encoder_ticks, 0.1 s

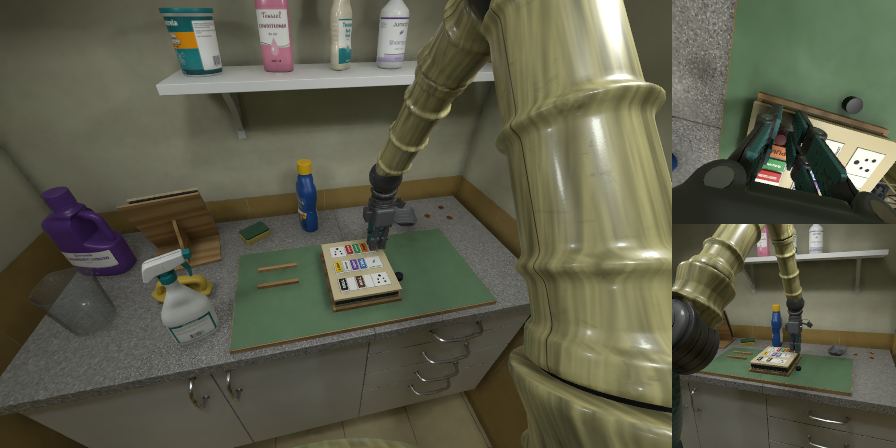R joints 139 9 -4 106 -5 -32 89, 721 -318 86, -1 2 -100, -100 7 1, 17. Torso joints 666. Base. Head -15 38. Camera 134 -23 658, 76 -21 -61, -27 -96 0
3625,2147,2000,3256,1993,1679,3063,17,666,0,0,2048,1873,2478

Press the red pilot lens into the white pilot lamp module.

3625,2140,1998,3256,1992,1680,3066,29,666,0,0,2048,1873,2478
